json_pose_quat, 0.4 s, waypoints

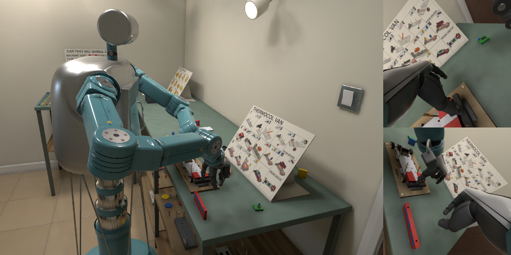R 444 -273 112, 0 0 -100, 70 72 0, 7, tips 15 31 125, 15 62 126, 6 44 74. L 457 -109 50, 0 0 -100, -97 -26 0, 55, tips 15 1 124, 16 -95 125, 6 -43 74. Base. Camera 287 -1023 600, 7 93 -35, 100 -6 4
{"right": {"position": [0.444, -0.273, 0.112], "rotation": [0.000, 0.376, 0.927, 0.000], "gripper": 0.007, "thumb": [0.015, 0.031, 0.125], "index": [0.015, 0.062, 0.126], "middle": [0.006, 0.044, 0.074]}, "left": {"position": [0.457, -0.109, 0.050], "rotation": [0.001, -0.794, 0.607, -0.002], "gripper": 0.055, "thumb": [0.015, 0.001, 0.124], "index": [0.016, -0.095, 0.125], "middle": [0.006, -0.043, 0.074]}, "base": [0.000, 0.000, 0.000]}

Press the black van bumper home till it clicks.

{"right": {"index": [0.015, 0.063, 0.126], "middle": [0.006, 0.044, 0.073]}, "left": {"position": [0.456, -0.109, 0.044], "gripper": 0.056, "thumb": [0.015, 0.002, 0.124], "middle": [0.006, -0.044, 0.074]}}
